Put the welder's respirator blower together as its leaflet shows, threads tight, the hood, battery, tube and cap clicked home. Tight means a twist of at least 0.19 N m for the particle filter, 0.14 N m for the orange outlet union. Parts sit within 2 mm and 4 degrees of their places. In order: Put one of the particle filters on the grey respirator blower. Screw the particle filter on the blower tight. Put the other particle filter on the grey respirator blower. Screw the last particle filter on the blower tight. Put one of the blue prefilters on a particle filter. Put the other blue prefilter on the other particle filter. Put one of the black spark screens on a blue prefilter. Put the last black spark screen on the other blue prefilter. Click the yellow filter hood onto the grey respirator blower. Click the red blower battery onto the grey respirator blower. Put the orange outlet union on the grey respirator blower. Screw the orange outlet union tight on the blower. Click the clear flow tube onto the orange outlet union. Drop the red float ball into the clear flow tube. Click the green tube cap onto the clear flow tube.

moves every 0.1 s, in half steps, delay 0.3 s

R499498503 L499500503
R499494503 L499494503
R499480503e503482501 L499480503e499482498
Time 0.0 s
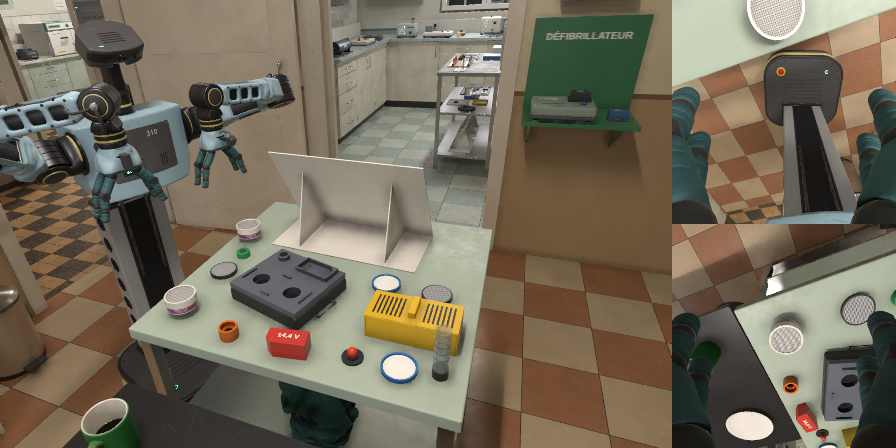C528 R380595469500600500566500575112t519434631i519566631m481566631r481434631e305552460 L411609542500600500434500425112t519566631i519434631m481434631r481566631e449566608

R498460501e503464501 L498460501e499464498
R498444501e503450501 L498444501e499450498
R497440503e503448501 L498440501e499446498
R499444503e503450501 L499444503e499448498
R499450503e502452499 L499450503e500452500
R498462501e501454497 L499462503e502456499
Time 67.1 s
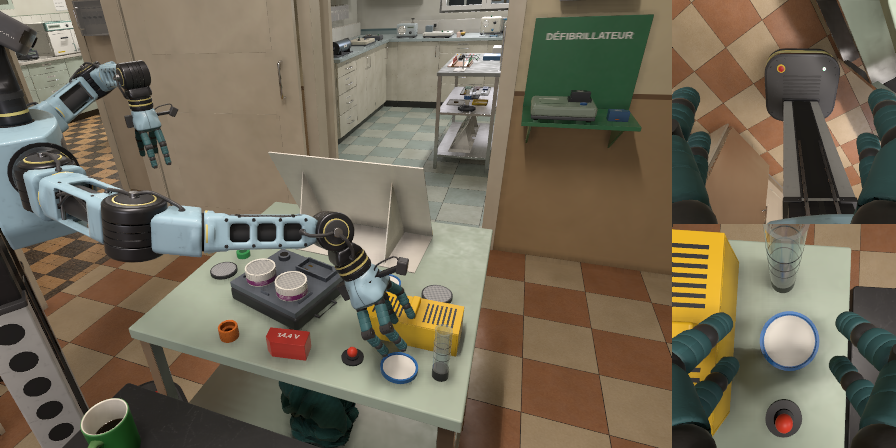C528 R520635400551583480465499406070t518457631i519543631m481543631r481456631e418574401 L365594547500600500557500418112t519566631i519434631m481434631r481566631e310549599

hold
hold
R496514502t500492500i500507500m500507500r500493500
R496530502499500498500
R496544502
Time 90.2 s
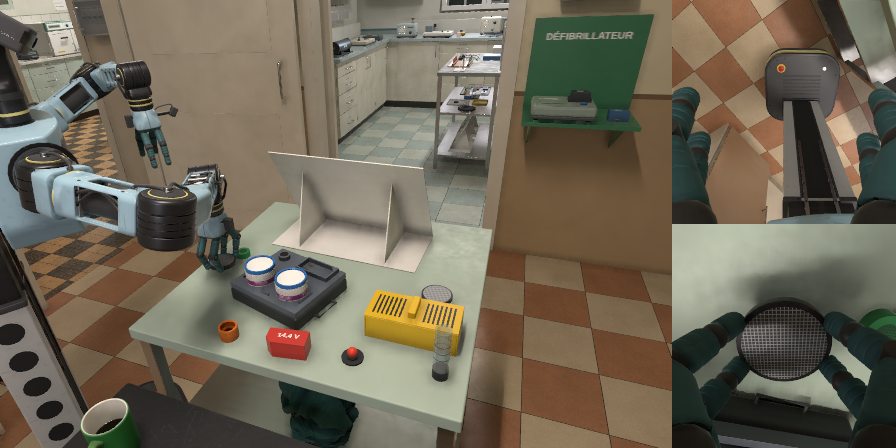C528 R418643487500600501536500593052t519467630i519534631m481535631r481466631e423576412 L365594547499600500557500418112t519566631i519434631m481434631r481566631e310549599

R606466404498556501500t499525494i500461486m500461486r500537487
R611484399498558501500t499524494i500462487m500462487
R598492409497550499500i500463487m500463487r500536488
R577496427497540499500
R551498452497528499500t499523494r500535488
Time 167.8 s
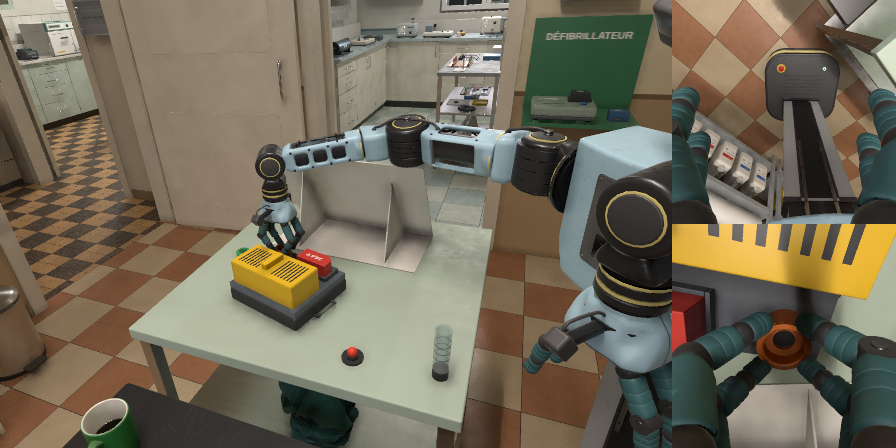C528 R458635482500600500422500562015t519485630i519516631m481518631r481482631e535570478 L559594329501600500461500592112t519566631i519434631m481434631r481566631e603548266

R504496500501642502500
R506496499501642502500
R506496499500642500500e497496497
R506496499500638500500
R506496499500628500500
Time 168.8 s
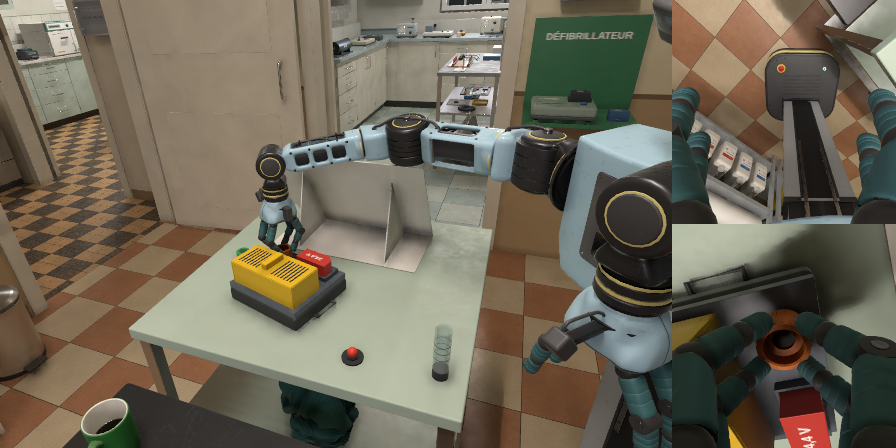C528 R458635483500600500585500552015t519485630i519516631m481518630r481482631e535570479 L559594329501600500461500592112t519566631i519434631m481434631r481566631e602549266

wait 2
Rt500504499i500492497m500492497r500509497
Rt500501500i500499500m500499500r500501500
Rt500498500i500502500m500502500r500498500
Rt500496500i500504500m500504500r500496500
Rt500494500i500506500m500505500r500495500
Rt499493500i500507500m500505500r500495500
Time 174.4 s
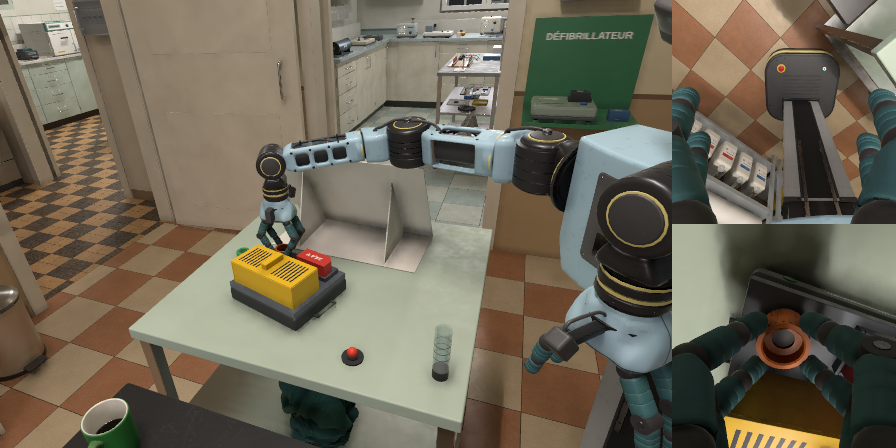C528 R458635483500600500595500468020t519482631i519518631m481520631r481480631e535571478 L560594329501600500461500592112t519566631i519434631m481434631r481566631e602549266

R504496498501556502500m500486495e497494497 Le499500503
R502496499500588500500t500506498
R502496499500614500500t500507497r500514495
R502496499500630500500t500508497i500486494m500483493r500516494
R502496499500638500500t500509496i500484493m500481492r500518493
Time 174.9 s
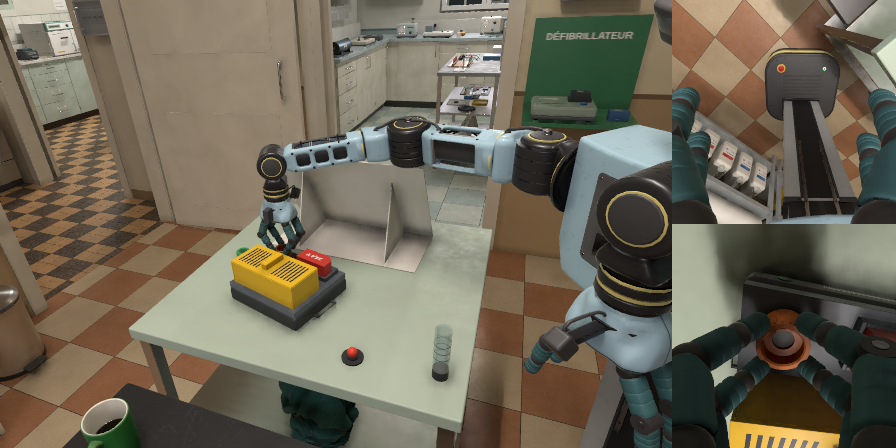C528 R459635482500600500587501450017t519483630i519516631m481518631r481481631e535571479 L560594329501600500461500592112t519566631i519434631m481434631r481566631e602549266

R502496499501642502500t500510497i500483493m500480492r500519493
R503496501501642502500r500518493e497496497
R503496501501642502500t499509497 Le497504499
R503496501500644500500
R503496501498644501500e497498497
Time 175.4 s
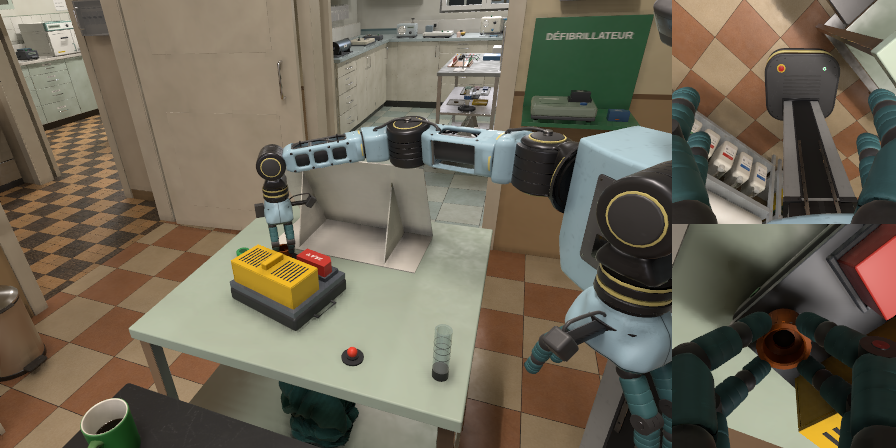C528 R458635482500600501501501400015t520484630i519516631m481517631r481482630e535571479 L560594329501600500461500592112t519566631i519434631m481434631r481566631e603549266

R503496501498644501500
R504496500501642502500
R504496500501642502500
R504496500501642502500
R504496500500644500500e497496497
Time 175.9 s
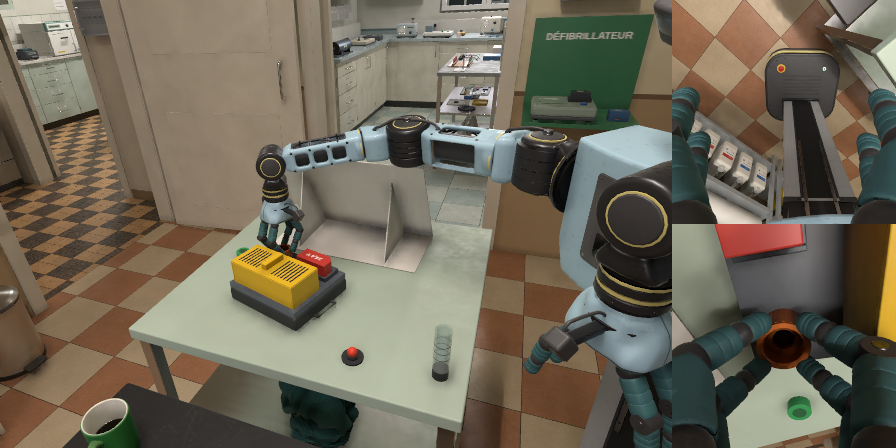C528 R458635482500600500415500447016t519484630i519516631m481517631r481482630e535571478 L559594329501600500461500592112t519566631i519434631m481434631r481566631e602549266

R504496500500644500500
R504496500500644500500
R504496500501642502500
R504496500501642502500
R504496500501642502500e497498499
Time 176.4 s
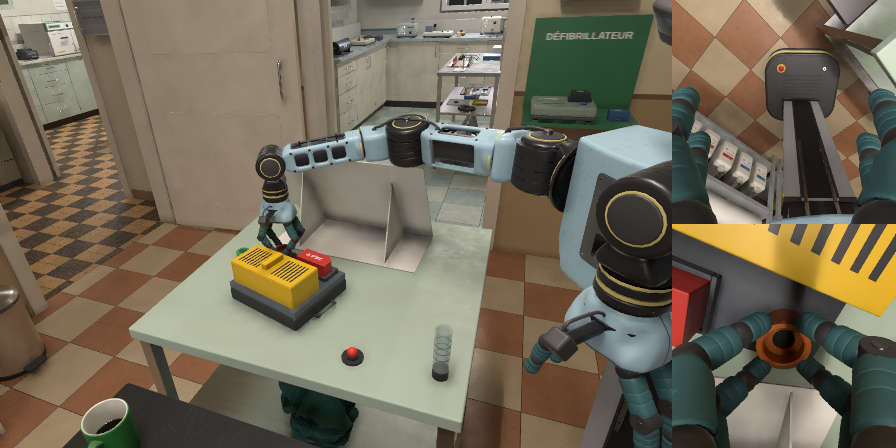C528 R458635482500600500407500536016t519484630i519516631m481517631r481482630e535570478 L559594329501600500461500592112t519566631i519434631m481434631r481566631e602549266

R504496500501642502500
R504496500501642502500
R504496500501642502500
R504496500500642500500e497496497
R504496500500640500500
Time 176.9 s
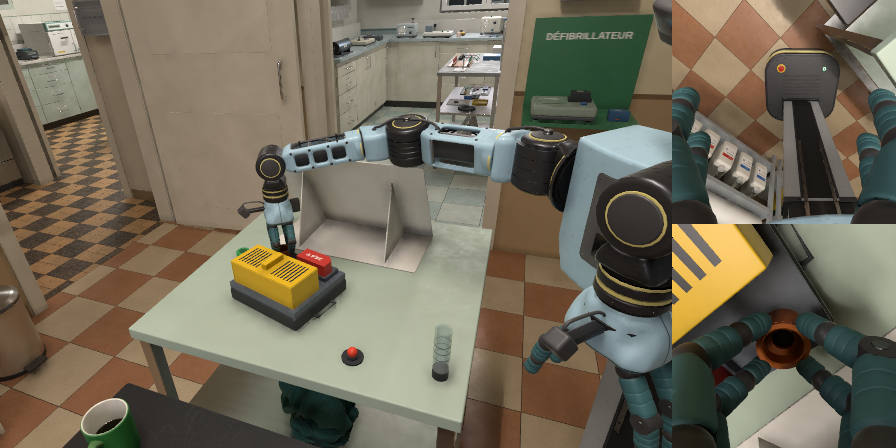C528 R458635482500600501482499598016t519484630i519516631m481517631r481482631e535570478 L559594329501600500461500592112t519566631i519434631m481434631r481566631e602549266

R504496498501634502500
R504496498501618502500
R504496498501592502500
R504496498500562500500
R504496498500534500500
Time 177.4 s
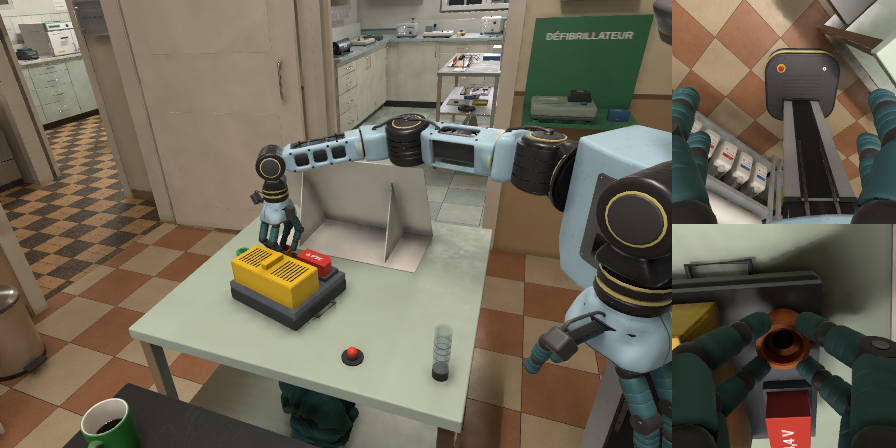C528 R458635483500600501578500563015t519484630i519516630m481517631r481482631e535570478 L559594329501600500461500592112t519566631i519434631m481434631r481566631e602549266

hold
hold
hold
hold
Rt500505499i500491497m500491497r500510497
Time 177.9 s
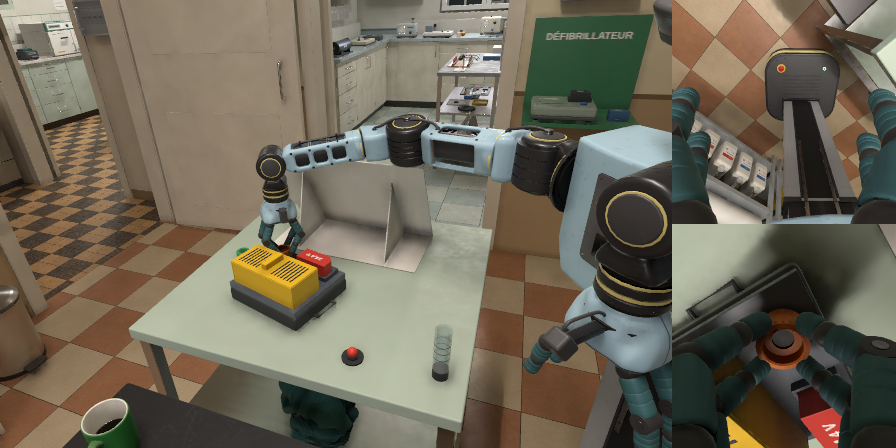C528 R458635483500600500592500539016t519484630i519516631m481518631r481481631e535570478 L559594329501600500461500592112t519566631i519434631m481434631r481566631e602549266

Rt499500500i500499500m500501500r500499500
Rt500498500i500502500m500502500r500498500
Rt500496500i500504500m500504500r500497500
R504498498t500496500i500504500r500497500
hold
Rr500497500
hold
R502496499500490500500r500497500
R502490499500472500500
R503486497500444500500
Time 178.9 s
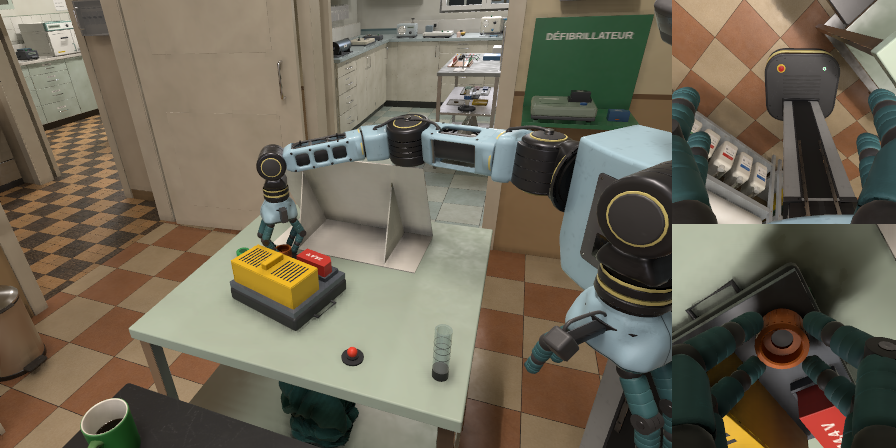C528 R459635483500600500592500539027t519478631i519521631m481522631r481478631e535570478 L560594329500600500461500592112t519566631i519434631m481434631r481566631e602549266

R503484497500416500500r500498500e499492498 Le499500503
R504488498502392499500e499492498
R504492498500376500500t500499500i500502500m500501500r500501500e498494494
R504494500500368500500
R502496499500364500500t499498500i500502500m500502500
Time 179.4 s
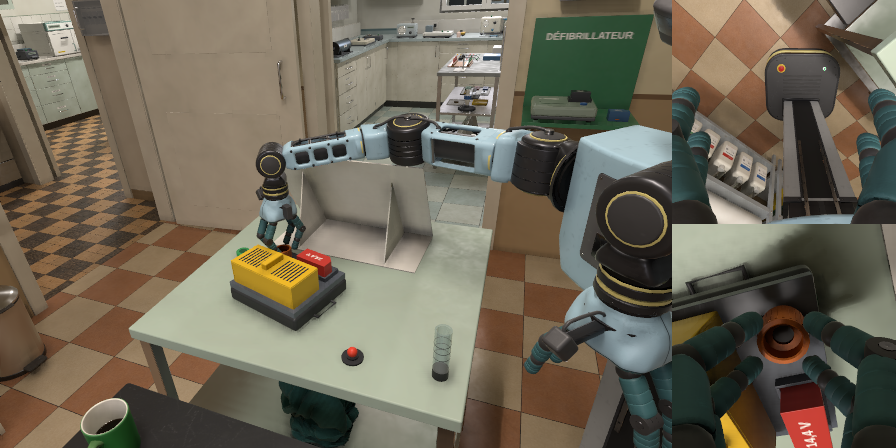C528 R458633482500600500568500573027t519478631i519521631m481522631r481475631e535569478 L560594329501600500461500592112t519566631i519434631m481434631r481566631e602549266

R502498499500362500500m500501500
R504498498500362500500i500501500
R504498498500362500500
R504498498500364500500
R504498498500364500500e496498495 Le498500501
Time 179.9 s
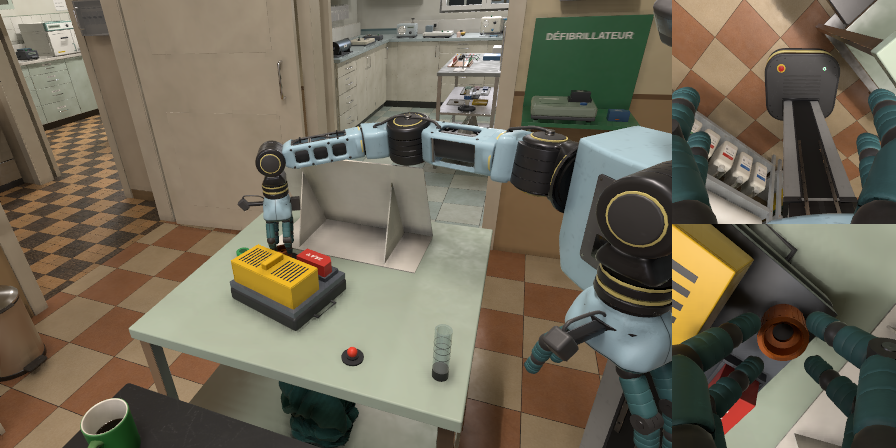C528 R458633482500600500478500598031t518476631i519523631m481524631r481476631e535570478 L560594329501600500461500592112t519566631i519434631m481434631r481566631e602549266

R502498499500364500500
R502500499500366500500
R504504498502372499500
R504508498502388499500
R504510498500412500500
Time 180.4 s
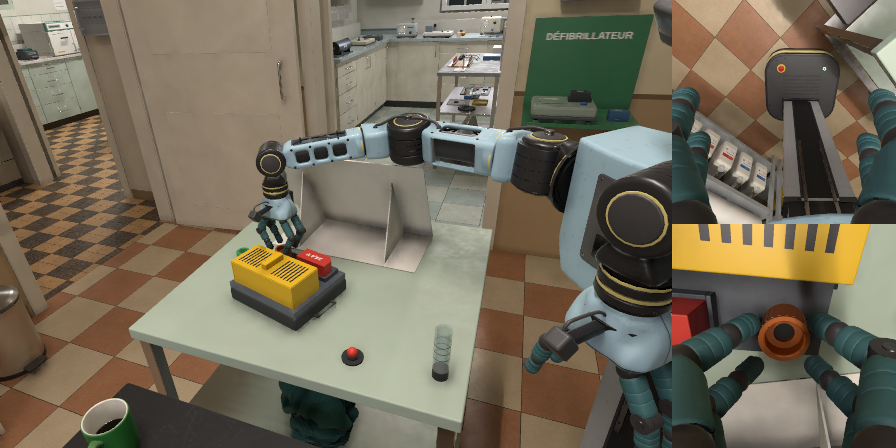C528 R458633482500600500411500545032t518476631i519524631m481524631r481476631e535570479 L560594329501600500461500592112t519566631i519434631m481434631r481566631e602549266

R504508500500442500500
R504504500500470500500
hold
hold
hold
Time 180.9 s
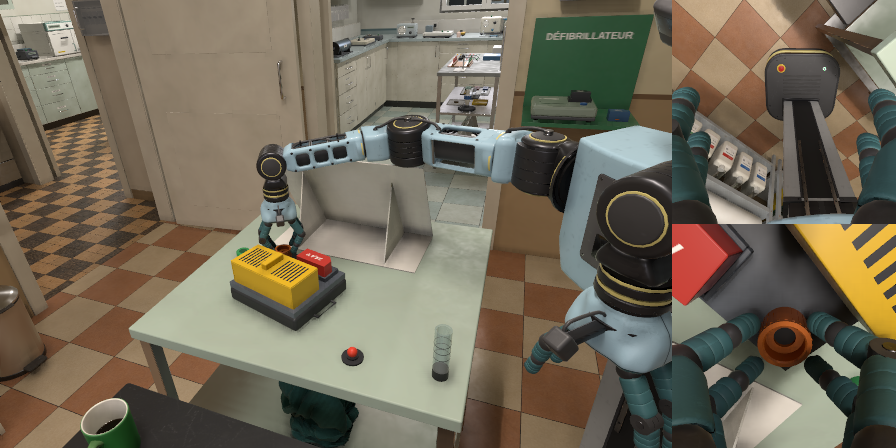C528 R459635483500600501402500478032t518476631i519524631m481524631r481476631e535571479 L560594329501600500461500592112t519566631i519434631m481434631r481566631e602549266

R502498499500500500500
hold
hold
hold
Rt500504500i500495500m500495500r500505500
hold
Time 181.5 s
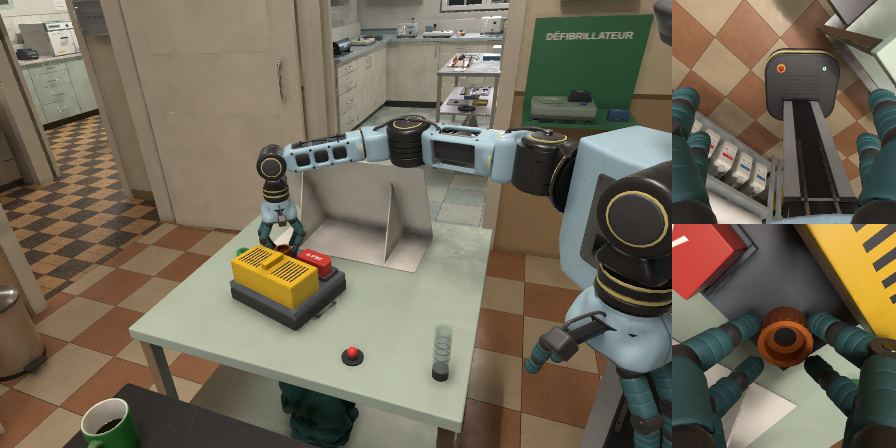C528 R458635483500600500403500477032t518476631i519524631m481524631r481476631e535571478 L560594329501600500461500592112t519566631i519434631m481434631r481566631e602549266

Rt500504500i500495500m500495500
Rt500504501i500499500m500495500r500505500
R504498498t500499500m500495500
Rm500500499r500505500
Rt500504499i500493498m500495498r500504499
Rt500509498i500487496m500488496r500510496
R504498498500502500500t500511497i500484495m500485495r500513495
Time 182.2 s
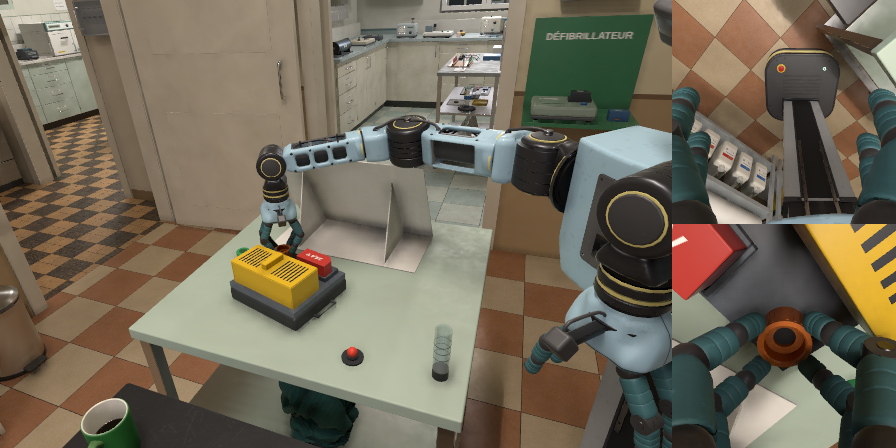C528 R458635483500600501403500477025t518479631i519521632m481518632r481482631e535571478 L560594329501600500461500592112t519566631i519434631m481434631r481566631e602549266

R504498498500518500500t500509497i500485495r500513495
R504496498500540500500m500486495r500513495
R504498498500574500500e497496497
R504498498500602500500t500509497i500485494r500513494
R504498498501624502500i500484494m500485494r500515494
R504498498501634502500t500511496i500482493m500483493r500516493
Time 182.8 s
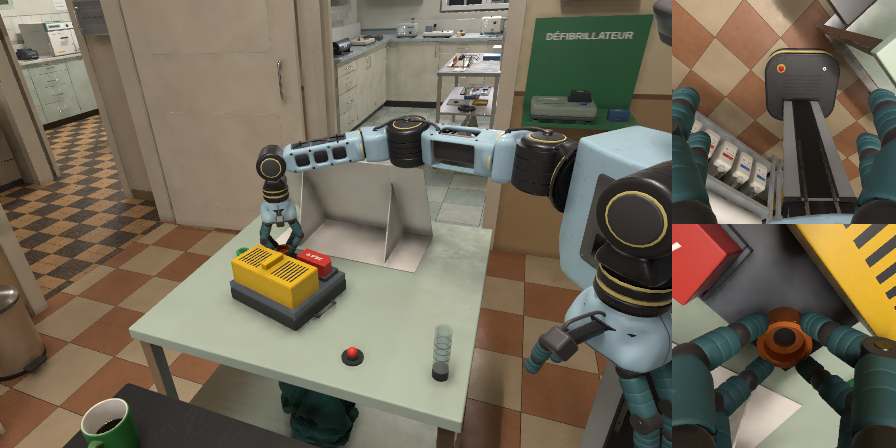C528 R458635483500600500401500490020t519482631i519518631m481516631r481484631e535571478 L559594329501600500461500592112t519566631i519434631m481434631r481566631e602549266

R504500498501638502500t500512495i500481492m500481492r500518492
R502500499501640502500t500512496e497498497
R502500499501642502500
R502500499501642502500i500481492m500482492
R502500499499636503500
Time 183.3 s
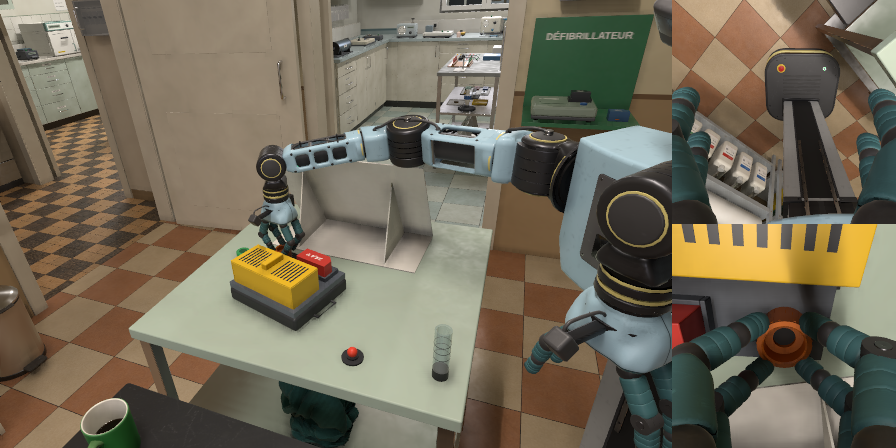C528 R459636482500600501430500571019t519483630i519518631m481516631r481485630e535571478 L560594329501600500461500592112t519566631i519434631m481434631r481566631e602549266

R502500499499626503500
R503500501498604501500r500517493e497496497 Le502500499
R503500501500578500500
R503500501500546500500
hold
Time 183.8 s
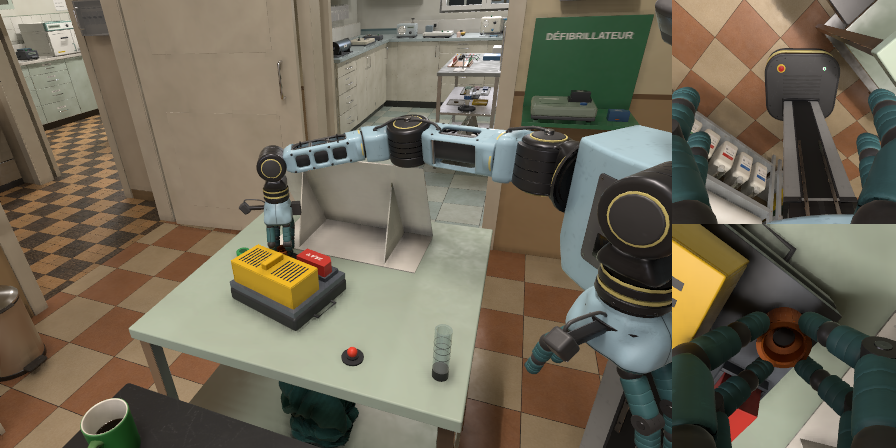C528 R459636482500600500519500598019t519483630i519518631m481516630r481485630e535571478 L560594329500600500461500592112t519566631i519434631m481434631r481566631e602549266

hold
hold
hold
R502500499500508500500
R502500499500516500500
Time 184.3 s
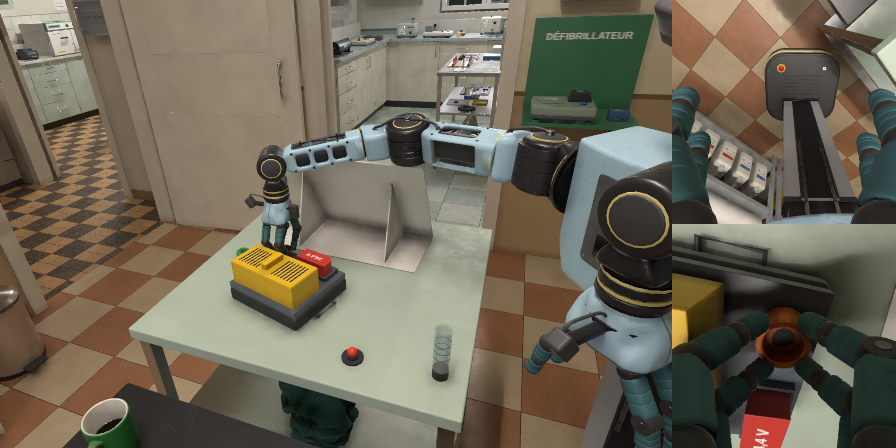C528 R459636482500600500544500590018t519483630i519517630m481516630r481484630e535570478 L560594329501600500461500592112t519566631i519434631m481434631r481566631e603549266

R502500499500524500500
R503500501502528499500
R503500501503528501500i501483493m501482492r501517493
R503500501501524502500
hold
R503500501500510500500
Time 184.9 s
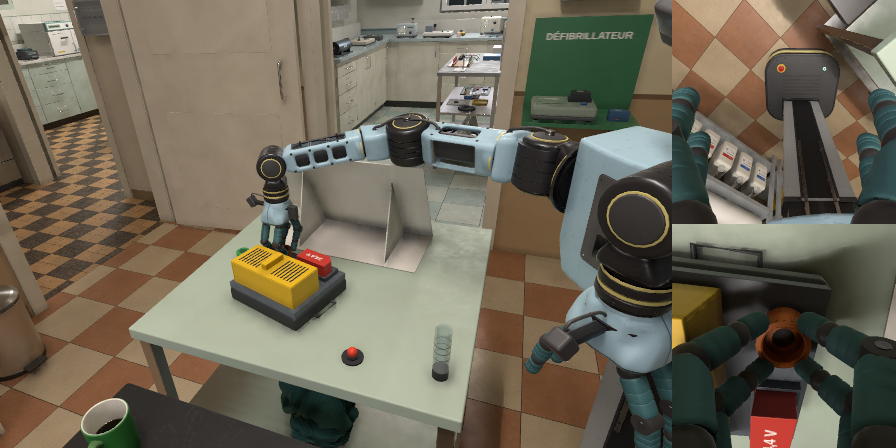C528 R459636482500600500553500585018t519483630i519517630m481516630r481485630e534570478 L560594329500600500461500592112t519566631i519434631m481434631r481566631e602549266

hold
hold
Rt499513495i501483493m501482492r501515493
Ri501483493m501482492r501515493
Rt500506498i501491497m501491497r501508497
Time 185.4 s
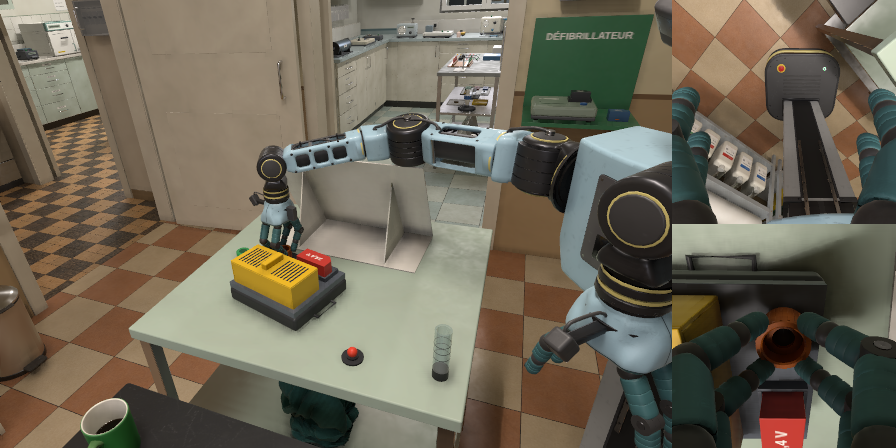C528 R459636482500600500560500580018t519482631i519517630m481516630r481485630e535570478 L560594329501600500461500592112t519566631i519434631m481434631r481566631e603549266

Rt501500500i500500499m500499500r500500501
Rt500498500i500502500m500502500r500498500
Rt500497500i500504500m500504500r500496500
Rt500497500i500504500m500504500r500496500
hold
Rt500498500r500498500
Rt500500499r500498500
R502484499
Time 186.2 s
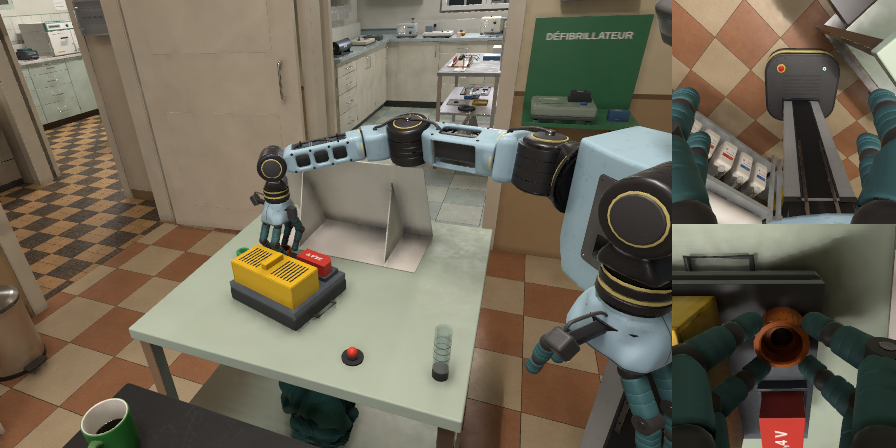C528 R459636482500600501561499579027t519478631i519521630m481520631r481481630e535570478 L560594329500600500461500592112t519566631i519434631m481434631r481566631e602549266

R502464499t500501500
R509432492500492500500
R523402477500478500500m500501500r500499500
R545396452500450500500t500499500i500501500m500502500
R569418424500418500500m500502500r500498500
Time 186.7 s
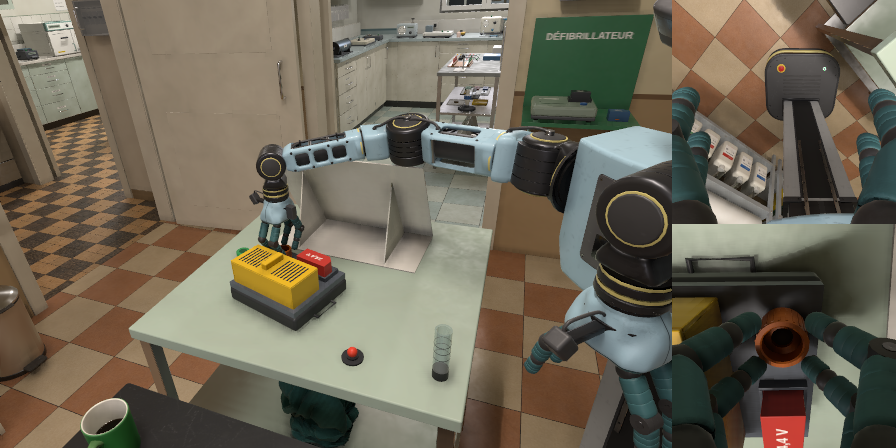C528 R458633483500600501562500579029t519477630i519522630m481521631r481478631e535569479 L559594329501600500461500592112t519566631i519434631m481434631r481566631e603549266

R590450400499392498500m500502500
R603478385501376497500
R608492381501370497500
R611500380500368496500
R611502380498368496500i500501500
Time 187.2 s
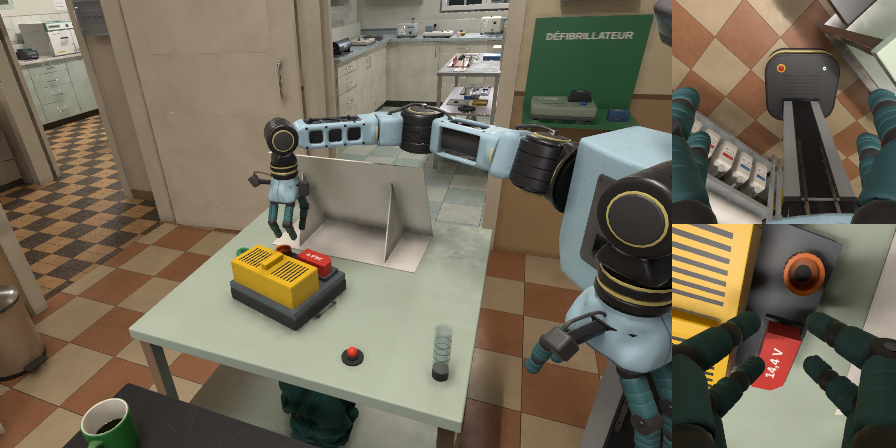C528 R467618472499600501527500596030t519477631i519523630m481523631r481477631e543567487 L560594329501600500461500592112t519566631i519434631m481434631r481566631e603549266

R611504380498368494500
R611504380498368494500
R611504380500366496500
R611506380500366496500
R610504378498366496500e469486479 Le500500500
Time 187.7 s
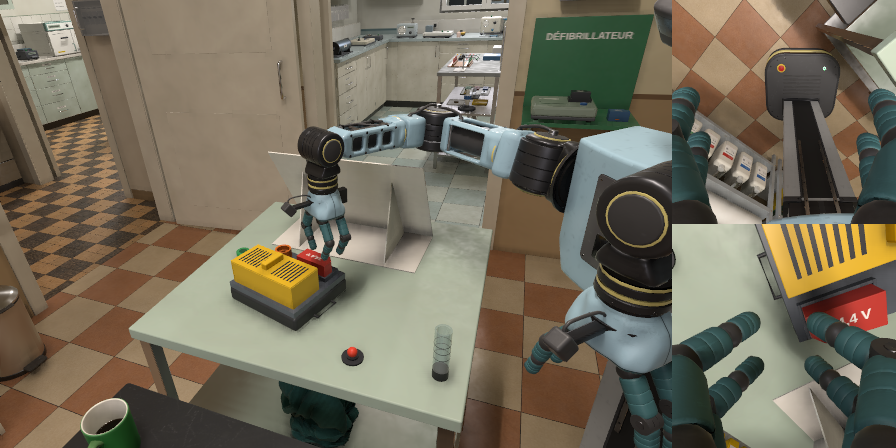C528 R489617448498600501439498579031t519476631i519524630m481524631r481476631e551569492 L560594329501600500461500592112t519566631i519434631m481434631r481566631e602549266

R611506380498368494500e455482467
R609504380498368496500e446472456
R610504382500370496500e433470442
R605504386500374496500
R594504400500388496500
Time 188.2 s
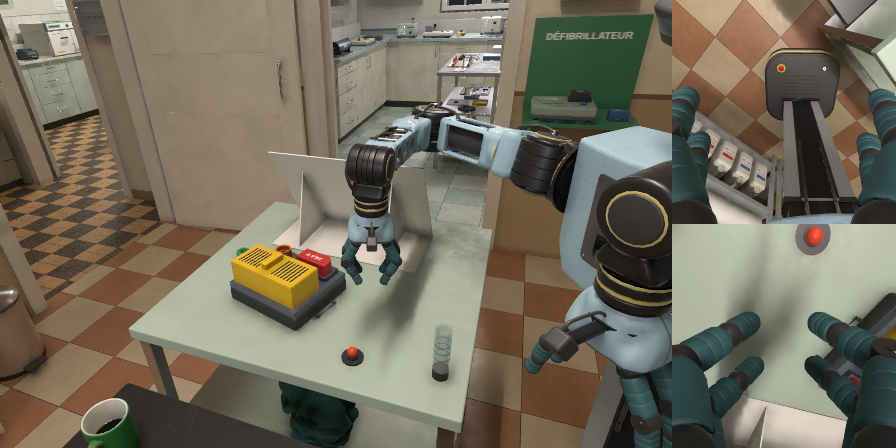C528 R513618420499600501401499487032t519476631i519524630m481524631r481476631e545566488 L560594329501600500461500592112t519566631i519434631m481434631r481566631e602549266

R575504422498412496500
R552502449498440496500
R532502473
R515500489497486499500
hold
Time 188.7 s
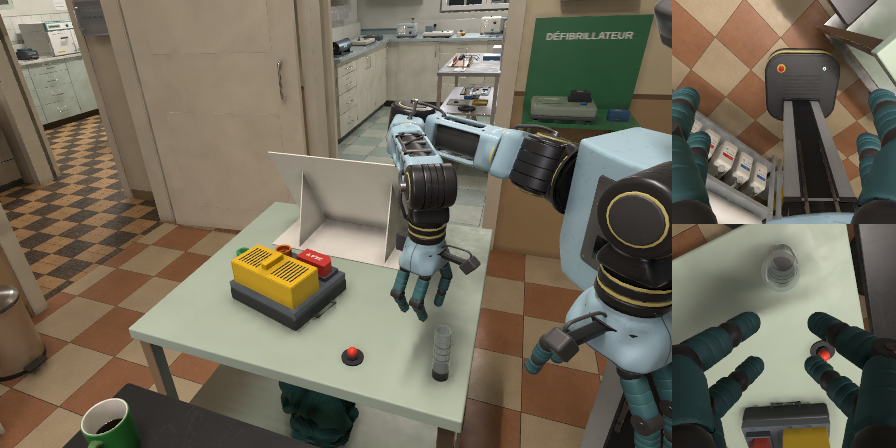C528 R530619401499600502436501423032t519476631i519524630m481524631r481476631e534562476 L560594329501600500461500592112t519566631i519434631m481434631r481566631e602549266

hold
hold
hold
hold
R501502502
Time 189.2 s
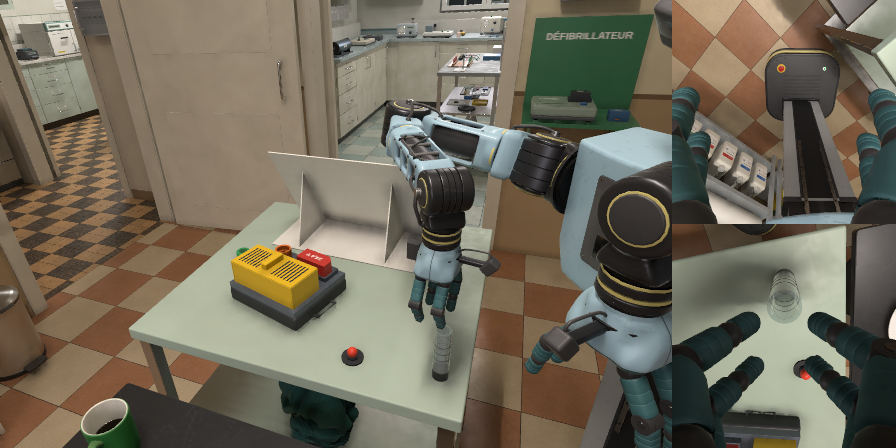C528 R534619397500600500447500415032t519476631i519524630m481524631r481476631e532561473 L560594329501600500461500592112t519566631i519434631m481434631r481566631e603549266

hold
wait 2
R502512499t499493500i500507500m500507500r500493500
R502526499499498498500t499491500i500509500m500509500r500491500
R502546499
R500560500
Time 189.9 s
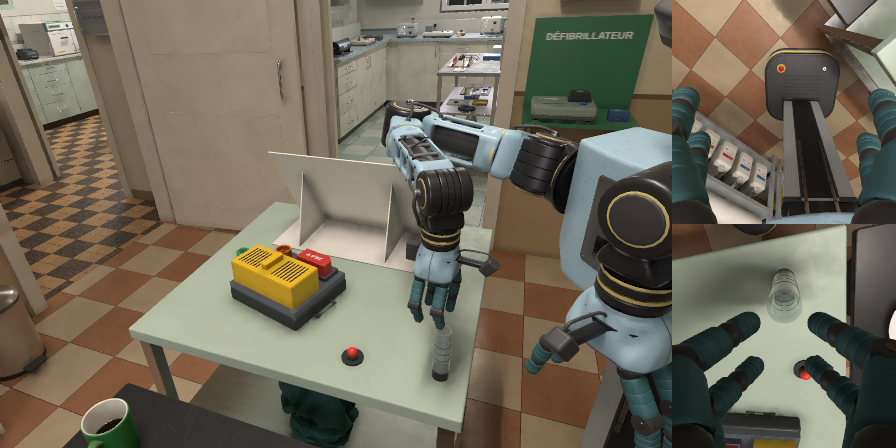C528 R533620397500600500447500415035t519475631i519525631m481525631r481475631e532561473 L560594329501600500461500592112t519566631i519434631m481434631r481566631e603549266

R501568502
R503570501
R503562501
R503552501
R503542501
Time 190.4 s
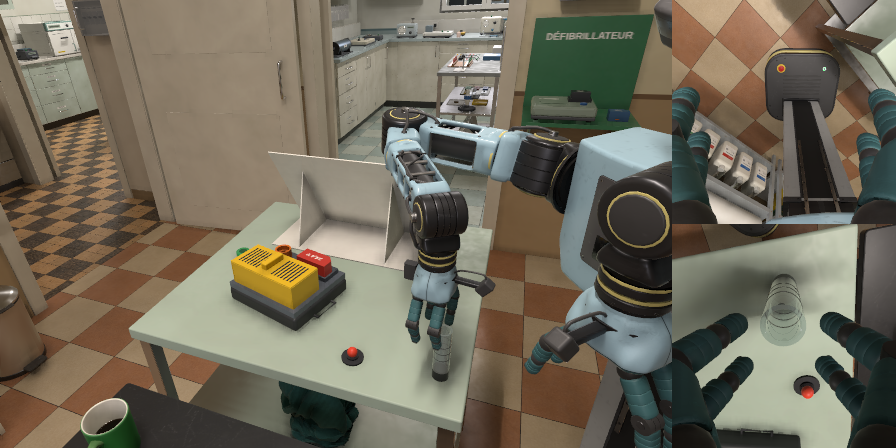C528 R533630397501600500448501415049t518468631i519533630m481532631r481468631e531565473 L560594329500600500461500592112t519566631i519434631m481434631r481566631e603549266

R503532501
hold
R502508499
hold
hold
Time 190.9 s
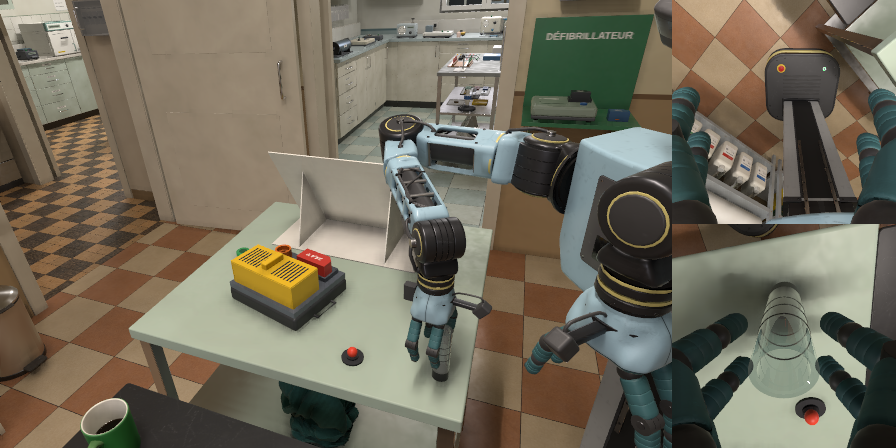C528 R533641397501600500448501414049t518468631i519533630m481532631r481468631e530569472 L560594329500600500461500592112t519566631i519434631m481434631r481566631e603549266

hold
R503500501t500511500i500489500m500488500r500511500
hold
R503502501t500511500i500489500m500488500r500511500
R502496499t500504500i500495500m500499499r500504500
R500478504500502500500t500508498i500488497m500487496r500512497e504488505
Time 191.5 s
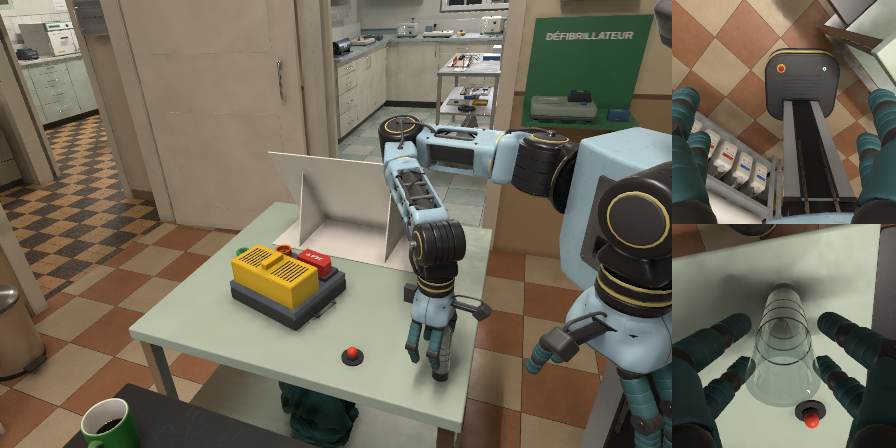C528 R533641397501600500448500414034t518476631i519526631m481525631r481475631e530569472 L560594329501600500461500592112t519566631i519434631m481434631r481566631e603549266

R494454516500508500500t500519492i500470487m500470486r500529487e515480520
R479438546500522500500t500530484i500457472m500458472r500541473
R461430580501538502500t500530484i500456470m500468476
R447438613501554502500t500531483i500454468m500471478r500529478
R439448631502562499500
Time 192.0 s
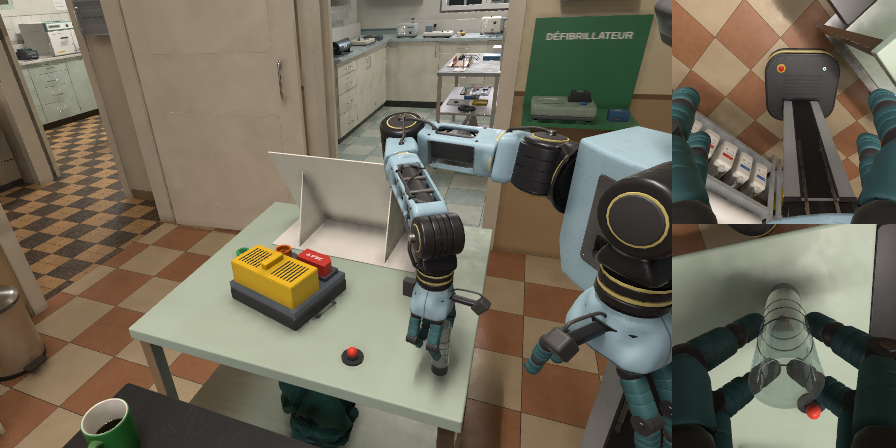C528 R532637399501600500446500416024t518481630i519521631m481505625r481494626e531568473 L560594329501600500461500592112t519566631i519434631m481434631r481566631e603549266

R434458640502568499500
R431462641502568499500t501530484
R425462638503570501500
R419462635503570501500e561516526
R413462632504570500500e534514513
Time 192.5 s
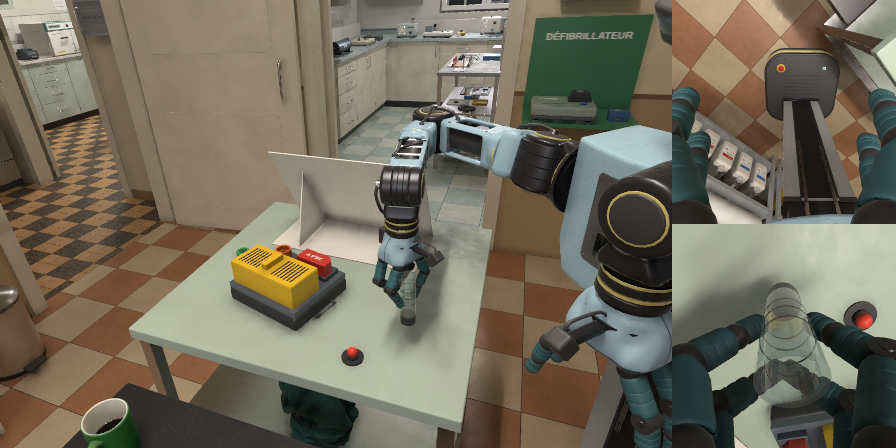C528 R521626422501600499418500443022t518482629i519520631m481504625r481494626e550569491 L560594329500600500461500592112t519566631i519434631m481434631r481566631e603548266

R407460628504570500500
R401460624503570501500
R396460617503572501500
R389460611503570503500
R385460607503570503500
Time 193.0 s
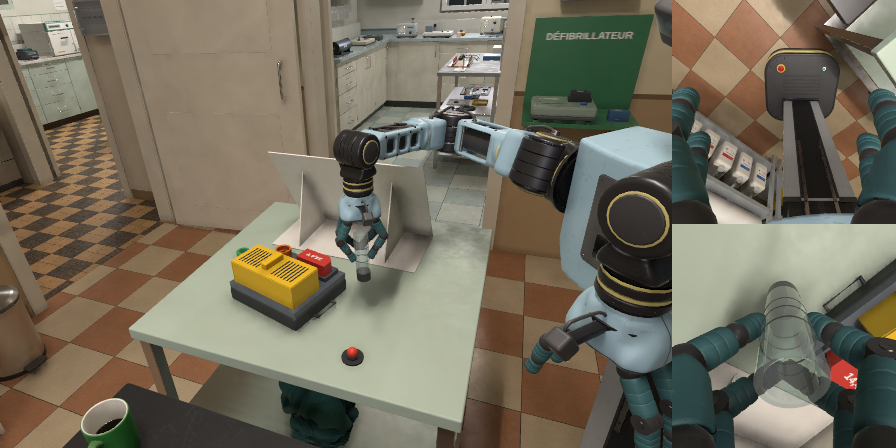C528 R503618450501600499401501489022t519482629i519520631m481504625r481494626e562572497 L560594329500600500461500592112t519566631i519434631m481434631r481566631e603549266

R381462602503570503500
R382466599503568503500
R387488595503566503500e415468441
R399512583503558503500i500454467
R429534562505542502500
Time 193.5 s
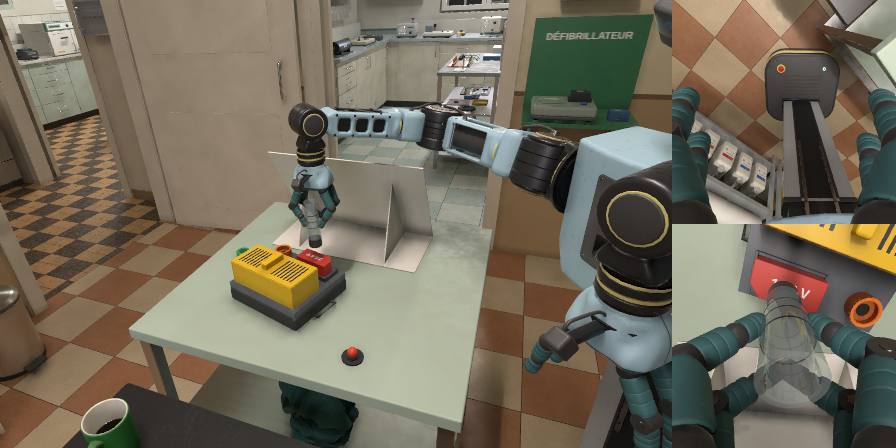C528 R476609475501600499409502542022t519482629i519520631m481504625r481494626e550568491 L560594329500600500461500592112t519566631i519434631m481434631r481566631e603549266

R461544535506524504500
R485534515
hold
R503506501
hold
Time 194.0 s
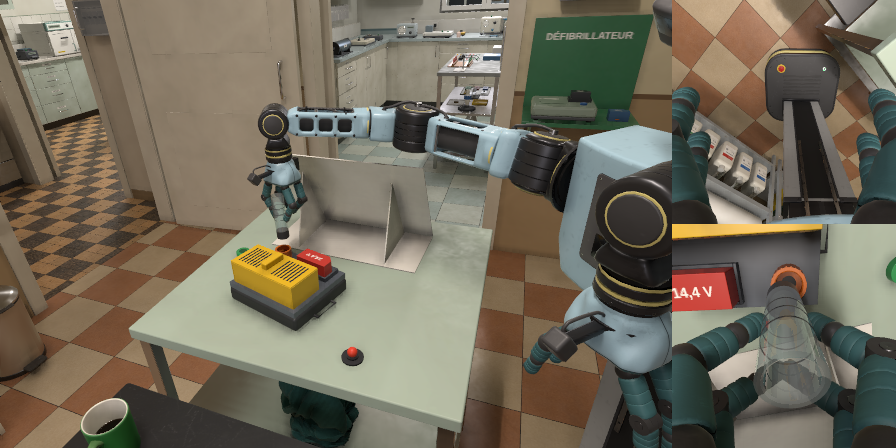C528 R462615486501600500425501566022t519482629i519520630m481504625r481494626e539565482 L559594329501600500461500592112t519566631i519434631m481434631r481566631e603548266

hold
R502498499
R502502499501500502500
R503512497502500504500
R504522494502500506500i501454466
R504530494
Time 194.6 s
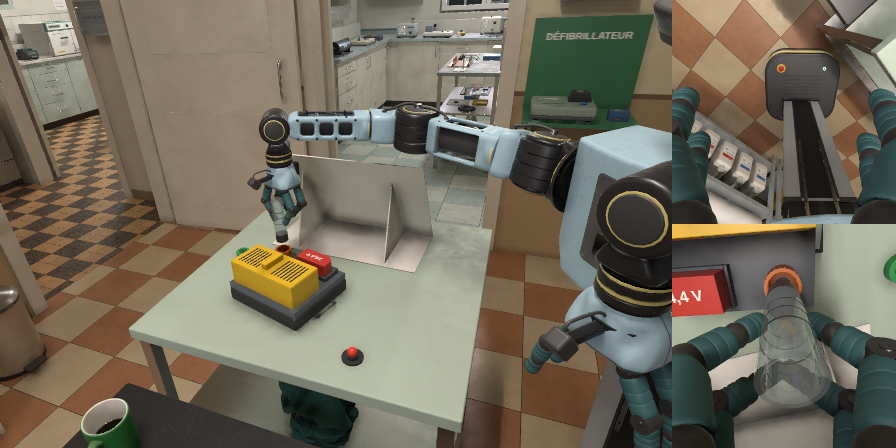C528 R462616487500600501425499566022t519482629i519520630m481504625r481494626e539565482 L559594329501600500461500592112t519566631i519434631m481434631r481566631e603548266

R502532495502500504500
R503530497
R504526498501500502500t499530485i501454466
R504524500i501454466
R504522500i501454466
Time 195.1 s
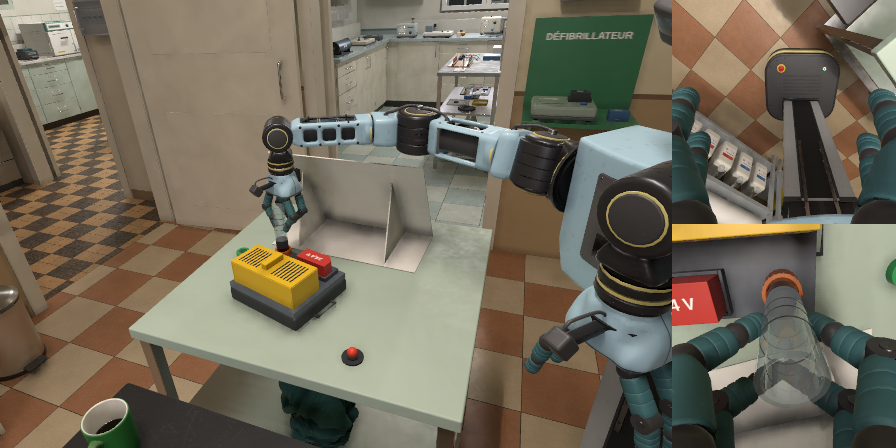C528 R462621486498600502425497566022t519482629i519520630m481504625r481494626e540567484 L560594329501600500461500592112t519566631i519434631m481434631r481566631e603548266

R502520499i501453466
R502522499i501454466
Ri501454467
R501516502i501454466
R501512502t501530483i500454468
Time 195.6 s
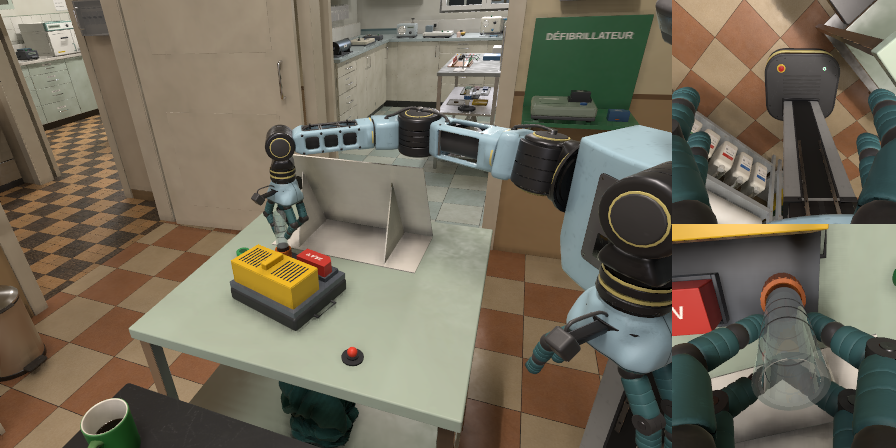C528 R462625486496600502425496566022t518482629i519520630m481504625r481494626e541568484 L560594329500600500461500592112t519566631i519434631m481434631r481566631e603548266

R501506502
R501500502
R502494499
R502492499
R502492499
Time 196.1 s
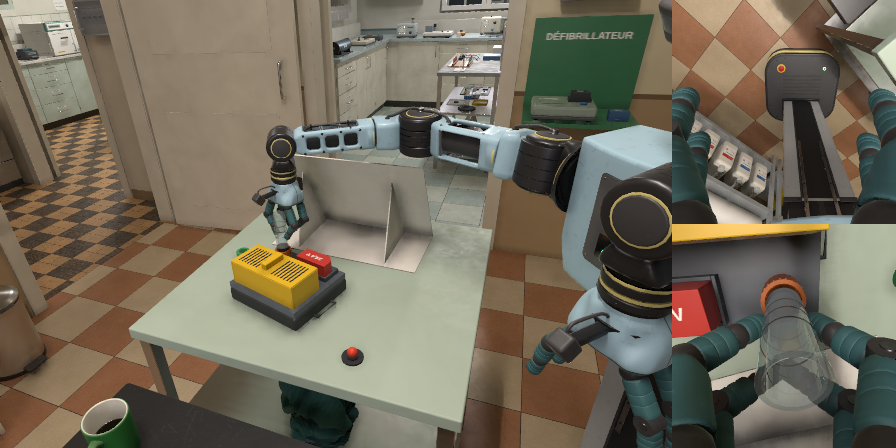C528 R462625486496600502425496566022t519483629i519521630m481504625r481494626e541568484 L560594329500600500461500592112t519566631i519434631m481434631r481566631e602548266

R502492499
hold
hold
Rt500516493i500473488m500484490r500516490
Rt500500499i500500499m500499500r500499500
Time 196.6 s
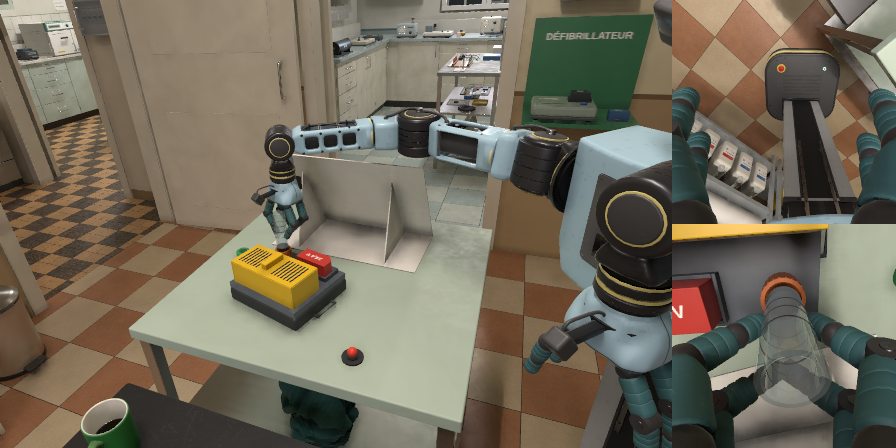C528 R462625486497600502425496566022t519482629i519520630m481504625r481494626e541568484 L559594329501600500461500592112t519566631i519434631m481434631r481566631e603548266

Rt500498500i500502500m500502500r500498500
Rt500497500i500504500m500504500r500497500
Rt500491501i500510500m500516503r500486502
Rt500488501i500510500m500519504r500483503
Rt500493501i500505500m500518504r500484504
Rt500498501m500512503r500489503
Rm500507502r500493502
